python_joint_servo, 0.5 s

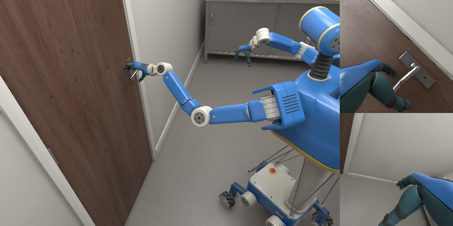R joints 59 51 -35 118 -128 101 -120, 562 -133 962, 0 0 -100, 100 0 0, 96, tips 15 -12 123, 21 106 124, 4 106 125. L joints 49 40 3 69 -4 -54 33, 795 518 1021, 54 34 -77, -65 -42 -64, 75, tips 15 -5 125, 20 -91 125, 6 -98 124. Torso joints 497. Base. Camera -322 979 1760, 64 -39 -66, -57 -82 -7
right.servo_j([1.033, 0.889, -0.617, 2.059, -2.238, 1.756, -2.090])
right.gripper.move(0.096)
right.move_thumb(0.015, -0.012, 0.123)
right.move_index(0.021, 0.106, 0.124)
right.move_middle(0.004, 0.106, 0.125)
left.servo_j([0.856, 0.700, 0.050, 1.205, -0.062, -0.943, 0.571])
left.gripper.move(0.075)
left.move_thumb(0.015, -0.005, 0.125)
left.move_index(0.020, -0.091, 0.125)
left.move_middle(0.006, -0.098, 0.124)
torso.move(0.497)
base.move(0.000, 0.000, 0.000)

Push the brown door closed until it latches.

right.servo_j([1.034, 0.890, -0.616, 2.059, -2.237, 1.757, -2.090])
left.servo_j([0.785, 0.733, 0.064, 1.565, -0.018, -1.241, 0.566])
left.gripper.move(0.070)
left.move_index(0.021, -0.089, 0.125)
left.move_middle(0.004, -0.089, 0.126)
